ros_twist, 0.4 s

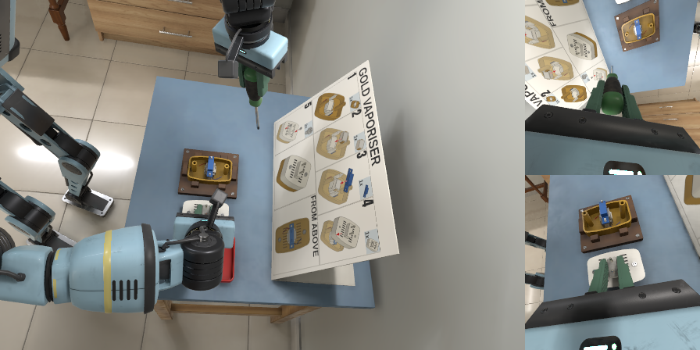R 586 0 42, -26 65 -72, 93 37 0, 17. L 585 174 277, 16 15 -98, -97 18 -14, 29. Camera 689 -266 758, -3 49 -87, 91 38 18

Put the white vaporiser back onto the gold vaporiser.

right_twist: {linear: {x: 0.000, y: 0.000, z: 0.035}, angular: {x: 0.00, y: 0.00, z: 0.00}}
right_gripper: {position: 0.000}
left_twist: {linear: {x: 0.000, y: 0.000, z: 0.000}, angular: {x: 0.00, y: 0.00, z: 0.00}}
left_gripper: {position: 0.000}
